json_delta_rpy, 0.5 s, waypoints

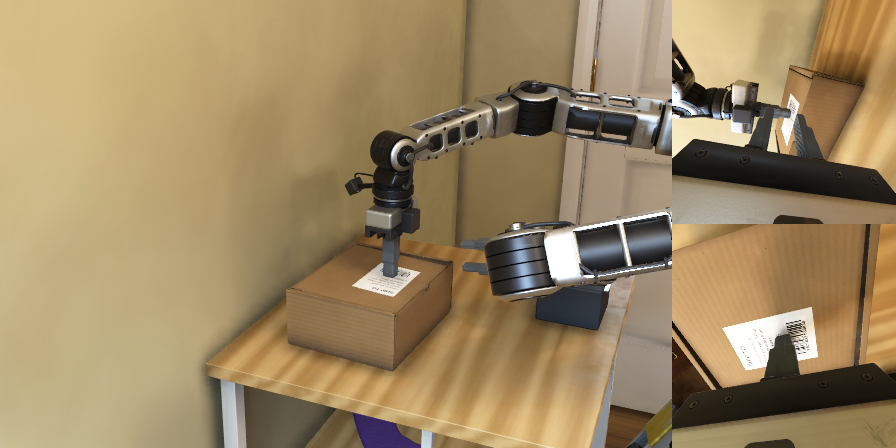R 556 -45 109, 1 0 -100, -25 -97 0, 0. L 424 -57 142, 95 -29 -14, -13 4 -99, 29. Base. Camera 337 1217 652, 23 -91 -34, -97 -24 0

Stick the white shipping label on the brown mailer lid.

{"right": {"position": {"x": -4.1, "y": -14.6, "z": 9.2}, "rotation": {"roll": -0.1, "pitch": 0.3, "yaw": 0.1}}, "left": {"position": {"x": 0.7, "y": 0.0, "z": -0.3}, "rotation": {"roll": 0.0, "pitch": 0.1, "yaw": 0.0}}, "base": {"forward": 0.1, "left": 0.0, "turn_left": 0.0}}
